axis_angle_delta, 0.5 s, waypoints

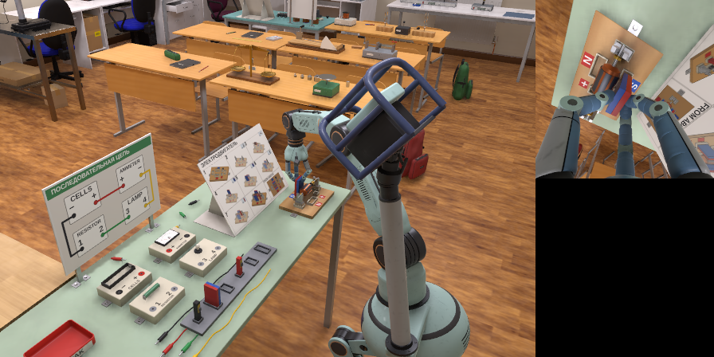R 450 -299 109, -8 -1 -100, 100 -5 -8, 9, tips 0 -24 146, 6 4 146, -4 4 146. Base. Camera -204 1185 1054, 40 -76 -51, -88 -47 1

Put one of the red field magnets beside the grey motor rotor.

position: 0.0 0.0 -1.0; rotation: 0.95 -0.31 -0.04 1.0; gripper: 1.7; thumb: 0.0 2.1 -1.0; index: -2.6 -1.6 -2.2; middle: 2.5 -1.6 -2.2
base: -0.1 -0.1 0.0
